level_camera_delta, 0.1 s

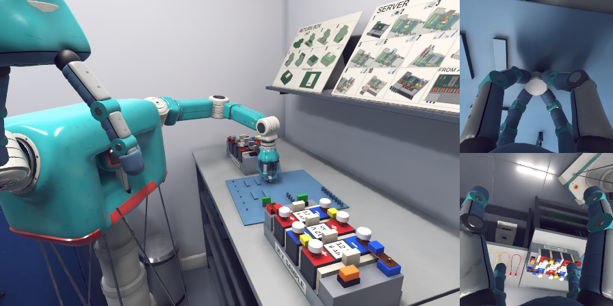R -150 66 207, -1 100 0, 27 0 96, 126, tips 0 -73 123, 72 0 123, 0 72 123, -72 0 123. L 131 449 973, 0 100 0, 45 0 89, 21, tips 0 18 123, 18 0 123, 0 -17 123, -17 0 123. Base. Camera 1341, -2 32 95, 100 7 0

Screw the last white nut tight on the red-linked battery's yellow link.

R500500500i500500500m500500500r500500500 L500499500500500500484t500485491i478500487m500523486r523500486 B500500500
